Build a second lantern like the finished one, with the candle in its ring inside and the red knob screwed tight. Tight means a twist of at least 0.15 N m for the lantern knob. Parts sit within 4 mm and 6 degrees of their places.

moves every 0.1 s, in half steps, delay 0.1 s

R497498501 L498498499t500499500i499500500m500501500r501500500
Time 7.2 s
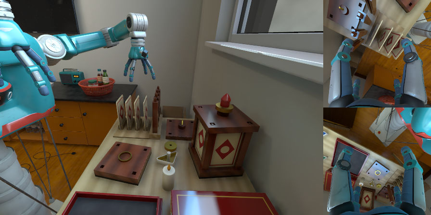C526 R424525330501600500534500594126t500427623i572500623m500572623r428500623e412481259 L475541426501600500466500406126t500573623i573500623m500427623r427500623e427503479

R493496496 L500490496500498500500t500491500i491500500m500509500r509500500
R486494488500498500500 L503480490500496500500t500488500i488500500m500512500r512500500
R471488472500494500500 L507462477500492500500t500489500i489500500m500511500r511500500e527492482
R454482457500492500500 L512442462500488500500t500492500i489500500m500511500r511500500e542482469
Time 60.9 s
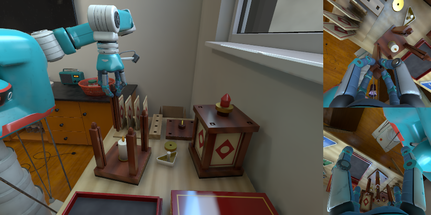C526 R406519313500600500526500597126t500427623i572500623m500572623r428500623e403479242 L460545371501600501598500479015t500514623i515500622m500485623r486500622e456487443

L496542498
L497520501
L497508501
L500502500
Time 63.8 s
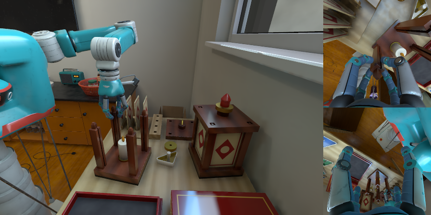C526 R406519313500600500526500597126t500427623i572500623m500572623r428500623e403479242 L459562370500600499597500477028t500521623i521500623m500479623r480500623e459497442

hold
hold
hold
L499486502
L499472502e496482500
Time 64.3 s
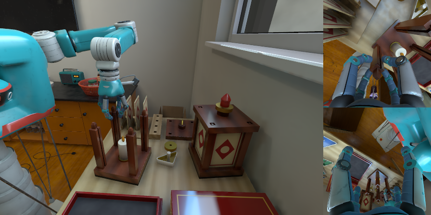C526 R406519313500600500526500597126t500427623i572500623m500572623r428500623e403479242 L459562370500600499597500477033t500523623i523500623m500477623r477500623e460497441

L498454499e494472499
L498446499
L500452500
L499466502
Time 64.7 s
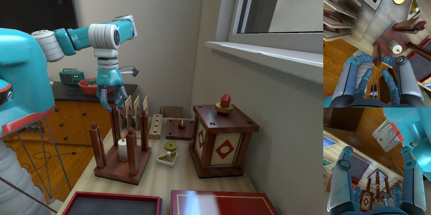C526 R406519313500600500526500597126t500427623i572500623m500572623r428500623e404479242 L459552369500600499597500477033t500523623i523500623m500477623r477500623e458492442

L497480501
L498488499
hold
hold
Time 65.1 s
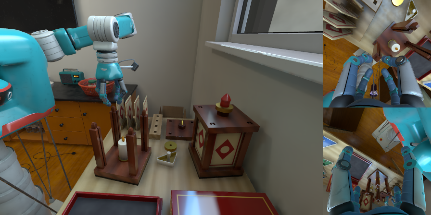C526 R406519313500600500526500597126t500427623i572500623m500572623r428500623e404479242 L459549369500600499597500477033t500523623i523500623m500477623r477500623e458490442

L499498502
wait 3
Lt500503501i504500502m500498501r496500501
Lt500515504i517500504m500486504r485500504
Lt500528504i549500500m500468504r451500500
Lt500541500i557500492m500458500r442500492
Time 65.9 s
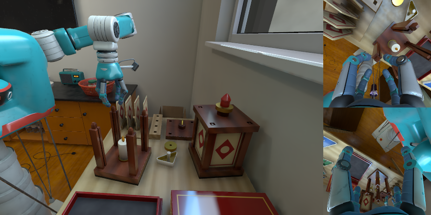C526 R406519313500600500526500597126t500427623i572500623m500572623r428500623e404479242 L459549370500600499597500477049t500532626i533500626m500469626r468500626e458490442

Lt500536496i548500487m500463496r451500487
Lt500522496i527500488r473500488
Lt500509497i512500493m500490497r488500492
Li508500494r492500494
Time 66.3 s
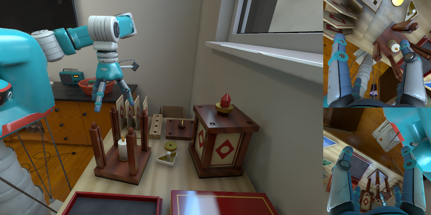C526 R406519313500600500526500597126t500427623i572500623m500572623r428500623e404479242 L459549370500600499597500477126t500571624i588500616m500429624r413500616e458490442

Lr492500493
L496498507t500491500i507500494m500508500
L496500518500498500500t500487500i505500495m500512499
L492502538501496498500t500488500m500510499
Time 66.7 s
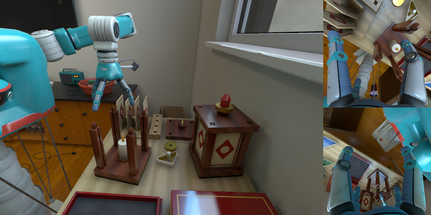C526 R406519313500600500526500597126t500427623i572500623m500572623r428500623e404479242 L459549371500600499597500477121t500567624i593500611m500432624r405500610e457490443

L488506561501494498500t500492500m500509499
L483510579498492499500t500494500m500511500
L482512589498490499500t500495500m500512500
L484512595501490498500t500495500m500512500
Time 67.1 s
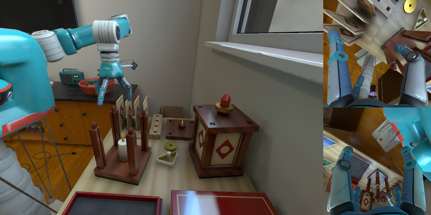C526 R406519313500600500526500597126t500427623i572500623m500572623r428500623e404479242 L457551385501600499598499482096t500556623i593500612m500446623r404500608e450490455

L484512595501490498500t500494500m500512500
L484512590501490498500t500493500m500512500
L486510587501490498500t500492500m500512500
L489508571501492498500t500492500m500512500
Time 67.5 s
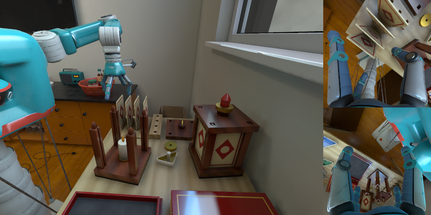C526 R406519313500600500526500597126t500427623i572500623m500572623r428500623e404479242 L454554405503600499599497490075t500548623i593500612m500460623r404500608e432490472

L489506548500494500500t500492500m500512500
L493506528t500489500m500512500
L496506513t500488500m500512500
Lt500487500m500513500
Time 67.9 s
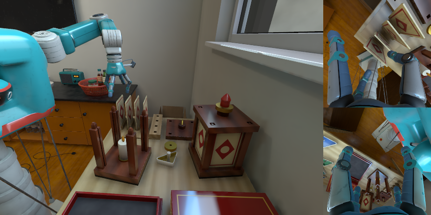C526 R406519313500600500526500597126t500427623i572500623m500572623r428500623e404479242 L452556415503600500600497493050t500537624i593500612m500473623r404500608e420488479

Lt500487500m500506500
L498498499t500487500m500506500
Lm500503499
Lt500494497i503500498m500513495r500500501
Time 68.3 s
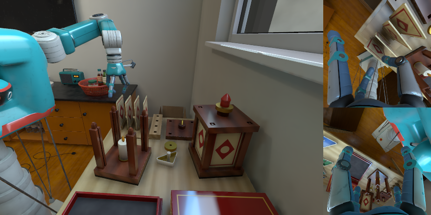C526 R406519313500600500526500597126t500427623i572500623m500572623r428500623e404479242 L452557415503600500600497493025t500521624i593500612m500483624r404500608e419488479

Lt500496500i504500497m500502500r499500500
Lt500494498i503500497m500507497r501500501
Lt500489495i499500501m500512493r505500504
Lt500499500i501500499m500499500r501500500
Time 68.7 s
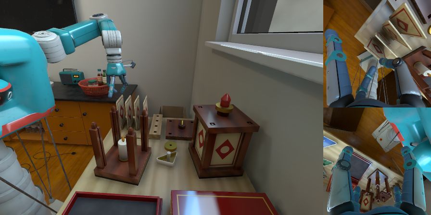C526 R406519313500600500526500597126t500427623i572500623m500572623r428500623e404479242 L452557415503600500600497493010t500514622i594500610m500490621r405500609e419488479

L497502501t500503502i503500497m500493503r498500498
L497512501499498497500i503500497m500490505r497500498
L498524499i503500497
L498536499500498500500i502500498r497500497
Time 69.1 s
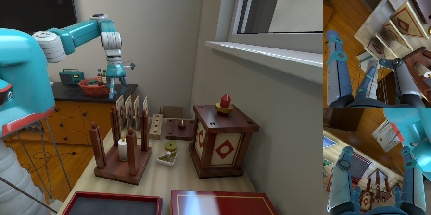C526 R406519313500600500526500597126t500427623i572500623m500572623r428500623e404479242 L452559415504600499600496494014t500514623i594500611m500487622r407500612e419488479

L500536500r497500497
L500526500
L500516500i502500498
L500508500r499500499
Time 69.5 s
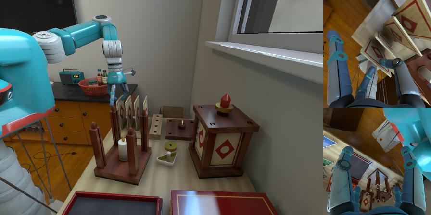C526 R406519313500600500526500597126t500427623i572500623m500572623r428500623e404479242 L452566415503600500600497495016t500515623i593500611m500485623r405500609e422490478

L502502501
Li502500498
hold
Lt500496500i504500496m500504500
Lm500505500
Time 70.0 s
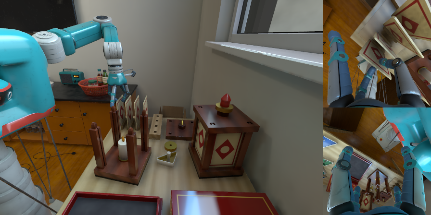C526 R406519313500600500526500597126t500427623i572500623m500572623r428500623e404479242 L452567415503600499600497495016t500515623i592500612m500485623r404500608e423491478

Lt500496500m500505500
Lt500496500m500505500
Lt500496500m500505500
Lt500496500m500505500
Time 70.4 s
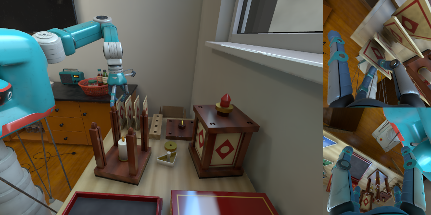C526 R406519313500600500526500597126t500427623i572500623m500572623r428500623e404479242 L452567415503600499600497495006t500510623i592500612m500490623r404500608e423491478

Lt500495500m500506500
Lt500499500m500502499
Lt500492495i503500498m500514491r502500502
Lt500484489i501500500m500524481r504500503
